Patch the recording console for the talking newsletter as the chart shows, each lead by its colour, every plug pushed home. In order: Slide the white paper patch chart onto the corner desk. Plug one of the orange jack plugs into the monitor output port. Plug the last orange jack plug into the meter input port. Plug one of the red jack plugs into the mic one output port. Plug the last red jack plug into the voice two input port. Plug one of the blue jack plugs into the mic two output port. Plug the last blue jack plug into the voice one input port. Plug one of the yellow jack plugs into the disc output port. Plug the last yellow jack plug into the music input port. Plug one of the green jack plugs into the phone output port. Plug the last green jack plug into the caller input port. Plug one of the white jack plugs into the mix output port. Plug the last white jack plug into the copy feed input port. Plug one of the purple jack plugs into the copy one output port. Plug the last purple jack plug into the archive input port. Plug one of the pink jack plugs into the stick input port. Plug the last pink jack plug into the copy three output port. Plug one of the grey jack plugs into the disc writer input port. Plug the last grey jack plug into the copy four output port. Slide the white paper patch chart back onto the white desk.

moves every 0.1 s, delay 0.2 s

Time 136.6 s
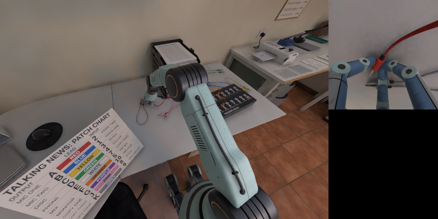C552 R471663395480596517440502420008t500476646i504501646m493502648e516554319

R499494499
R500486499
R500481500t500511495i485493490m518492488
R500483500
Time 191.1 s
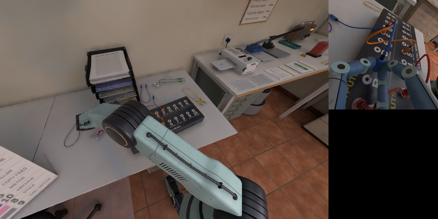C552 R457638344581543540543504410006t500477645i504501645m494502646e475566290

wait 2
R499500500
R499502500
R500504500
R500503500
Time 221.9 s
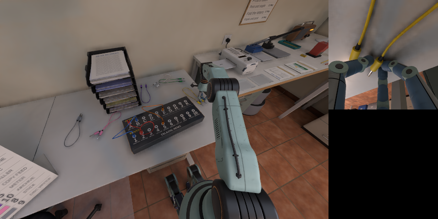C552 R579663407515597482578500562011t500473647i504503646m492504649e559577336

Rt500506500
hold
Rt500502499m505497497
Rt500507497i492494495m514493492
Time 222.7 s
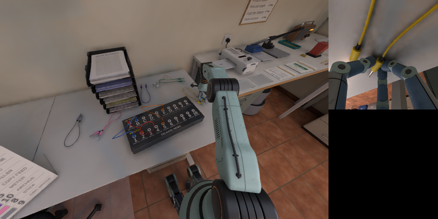C552 R579663406515597481578500562006t500478646i503502646m493502648e559577335

R500482500t500511495i485492490m519491487
R500482500
R500486500
R500492500t500512495
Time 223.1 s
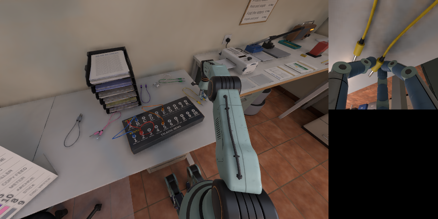C552 R579657406515597481578500562006t500478646i504502646m493502648e559573334

hold
hold
hold
R500484498
R501467496500499501500
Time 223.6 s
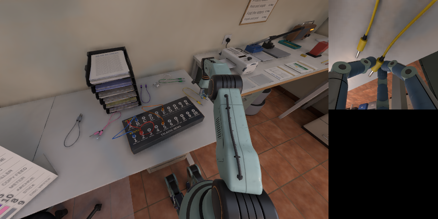C552 R579655406515597481578500562007t500478646i504502646m493502648e559572334

R503452492499497504500
R505443487498496506500
R506439483498495508500t500513495i484491489m520490486
R507436481498493509500t500514494i482490487m522489484
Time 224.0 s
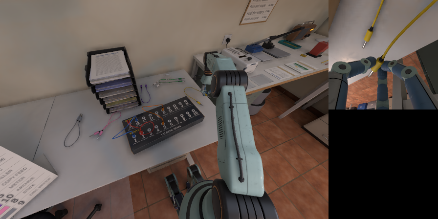C552 R580639403512597481576503565007t500478646i504502646m493502648e560561329

R508437480499493510500t500516493i480489485m524488482
R508437480500493511500t500517492i479489484m525487481
R507435481502492511500
R506434483505491510500
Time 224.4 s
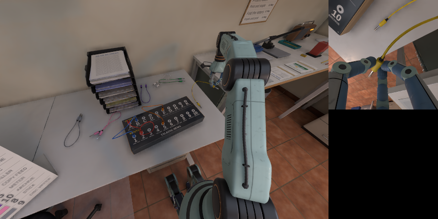C552 R583611395501598481568513572006t500478646i504501646m494502648e564547321

R505435487509491509500
R504435490512491508500
R504433493514491508500
R502434495516490508500
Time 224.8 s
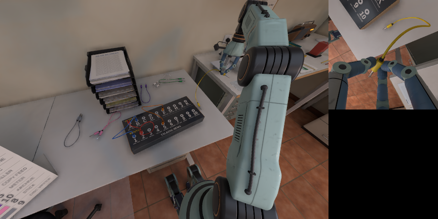C552 R585582389489599491556514582006t500478646i504502646m494502648e567536312

R498434497520490507500
R494435497522491506500
R488433494524491507500
R484435492523490508500
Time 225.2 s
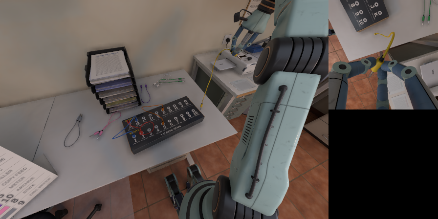C552 R584553388478596516543495590006t500478646i504502646m494502648e569529304

R479434490523489508500
R476436489522489509500
R473440486520489510500
R471449484517489511500
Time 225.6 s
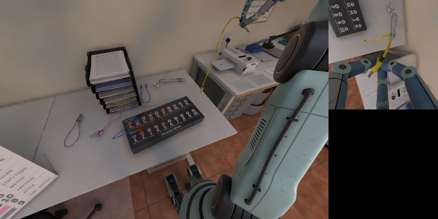C552 R576523385464583543530467589006t500478646i504502646m494502648e568521293

R470474483506488510500
R469499482496486508500
R470528483488483507500
R470549482484482508500
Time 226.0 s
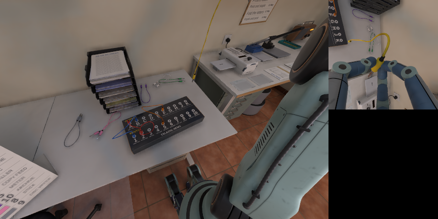C552 R563506378445569547521456587006t500478646i504502646m494502648e565517288

R473561483485485509500
R475566483487489510500
R475568485488492511500
R475566488490494510500
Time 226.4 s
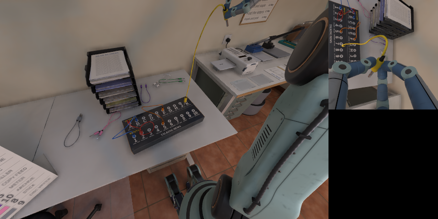C552 R550528369428567519503476597006t500478646i504502646m494502648e557514283

R471564491491496509500
R466562492492497509500
R461555493493499508500
R454551493493500507500
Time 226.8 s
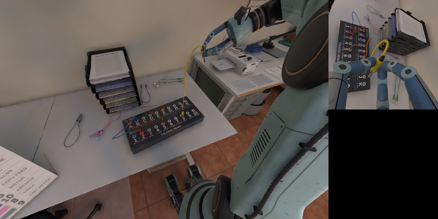C552 R537556364417556504498490599006t500478646i504502646m494502648e553513282

R449544493495500506500
R445538493496501505500
R443533493497502504500
R440531492498503503500
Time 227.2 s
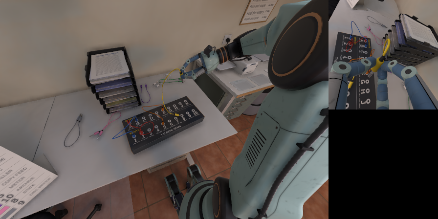C552 R515578361411546499498499600006t500478646i504502646m494502648e549514284

R440530493498503501500
R442531494498503500500
R444534494499503500500
R448537495500503500500
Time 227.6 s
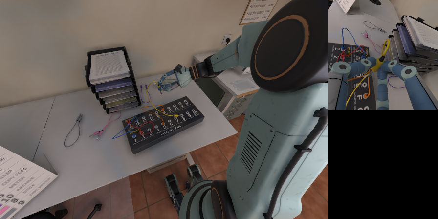C552 R489592357410543500501503600006t500478646i504502646m494502648e543515286

R456544496501503500500
R466552498501503500500
R481558500502503500500
R495558501
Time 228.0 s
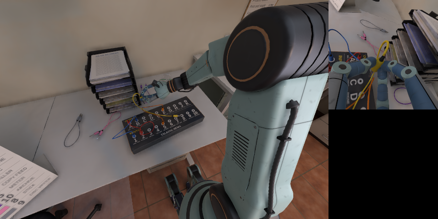C552 R468610355410543503505503600006t500478646i504502646m494502648e536522296

R501549502
R501536502
R500519501t500514494i482490487m522489484
Rt500511495i485492490m519491487
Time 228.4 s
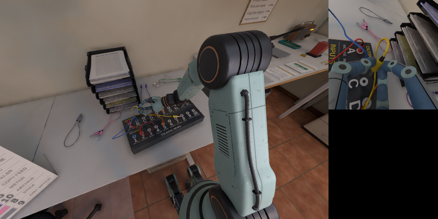C552 R465633355410543505506502600006t500478646i504502646m494502648e532533308

R500500500
hold
Rt500512495
Rt500513495i484491489m520490487
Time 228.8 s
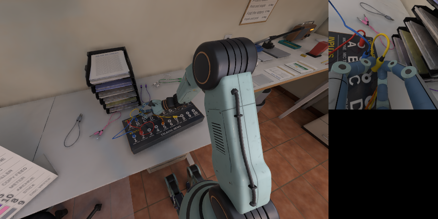C552 R465637355410543505507501600006t500477646i504501646m493502648e532534309

R502501499i483491488m521490485
R503503498499501500500
R502504499t500514494
R500504500
R500505500
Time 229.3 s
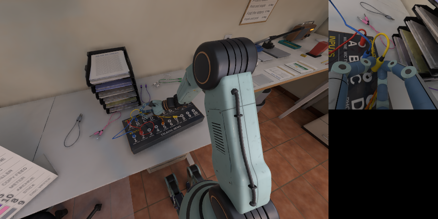C552 R465637354410543506507502600006t500477646i504501646m494502648e532534310

R501507500
R502506500
R504503500
R505501500
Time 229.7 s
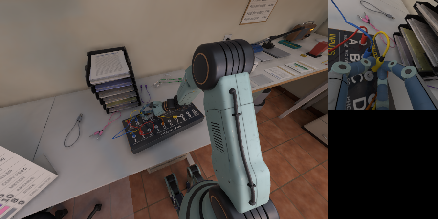C552 R466640354410543506508502600006t500478646i504501646m494502648e532536311

R504501500
R503502500m521490486
R501504500
R500506500
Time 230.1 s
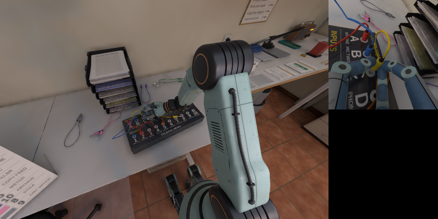C552 R467640354410543506508502600006t500478646i504501646m494501648e533536312

R500507500i482490487m522490485
Rt500516493i479489485m524488483
R500504500t500518491i477488482m526487480
R500502500t500519491i476488481m527487479
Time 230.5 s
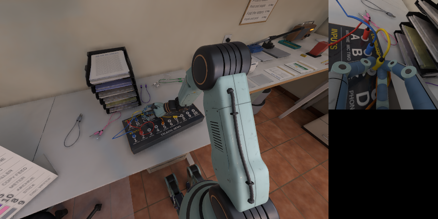C552 R467642354410543506508502600006t500478646i504501646m494501648e532537313

hold
hold
hold
hold
hold
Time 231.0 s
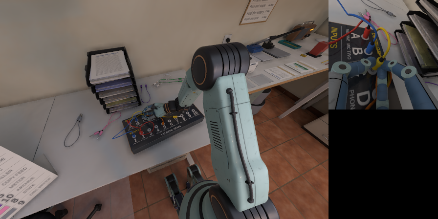C552 R467643354410543506508502600006t500478646i504501646m494501648e532537313

Ri477488482m526487480
Rt500514494i486493489m517493487
Rt500507498i502503497m500503496
Rt500502500i513508500m489509499
Ri513508501m487509499
Rt500501501m487509501
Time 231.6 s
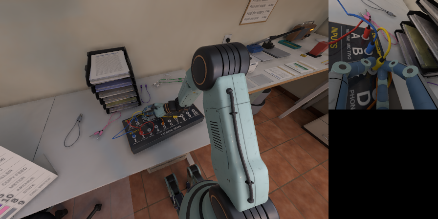C552 R467643354410543506507502600010t500478646i507504644m492504645e532537313

Rt500502500m487508501
Rm487507502
R500502501500499499500t500503499m487506502
R499502501499499493500m487506503
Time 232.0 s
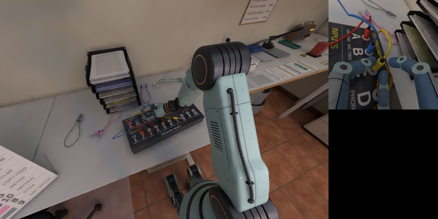C552 R467642354410543506508502600023t500478647i517510646m487509644e532537313

R498501501498500485500m487505503
R498500501498500479500t500503499
R497498500498500475500
R496498499498500472500m495500501
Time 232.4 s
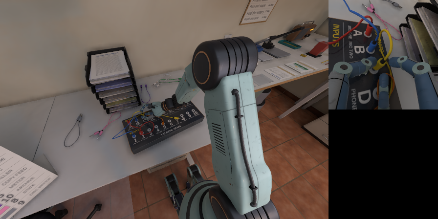C552 R467643354421561504507502600029t500479647i518510646m478514646e531531306

R496497498498500470500m497499501
R496495498499500471500m499498501
R495493498499500472500t500499500m505497500
R495493498499500472500m507497499
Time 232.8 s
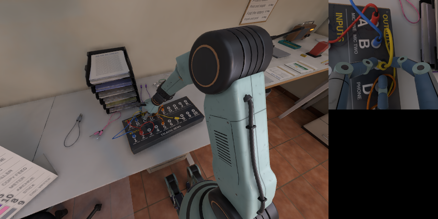C552 R466642353453588502508502600030t500481646i518510646m474513647e526525297

R497494498498500473500m507498499
R497494498499501476500
R498494498499501480500
R499496498499500487500
